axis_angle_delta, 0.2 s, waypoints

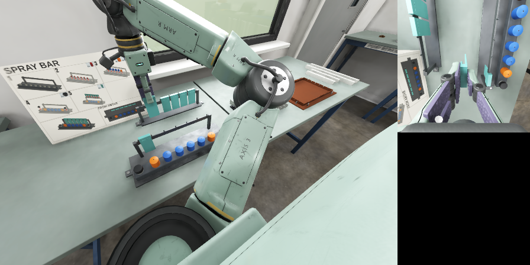R 648 -88 197, 1 0 -100, -100 1 -1, 11. Base. Camera 224 -39 452, 58 -34 -74, -50 -87 0

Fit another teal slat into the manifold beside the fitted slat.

position: -5.0 1.4 0.6; rotation: 0.39 0.92 -0.05 0.7; gripper: 0.0
base: 0.0 0.0 0.0
